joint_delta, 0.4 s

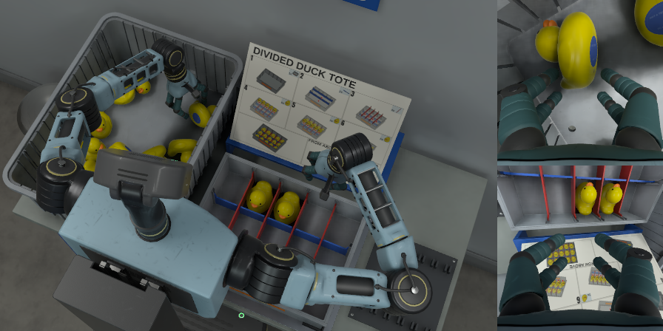R joints 41 71 -36 126 -93 90 136, 402 -239 251, 9 24 -97, -5 97 23, 37, tips 19 -27 131, 19 26 131, -19 27 131, -19 -27 131. L joints 58 31 -71 54 82 -74 -8, 554 212 39, -7 -25 -97, -90 43 -5, 52, tips 19 34 131, 19 -34 130, -19 -34 131, -19 33 131. Torso joints 681. Base. Camera -240 -343 1699, 37 18 -91, 40 -92 -1

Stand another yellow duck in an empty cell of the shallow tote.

R518467495498503519517518t500491500i500509500m500509500r500491500 L499497500496499503499471t500488500i500512500m500512500r500488500 B500500500
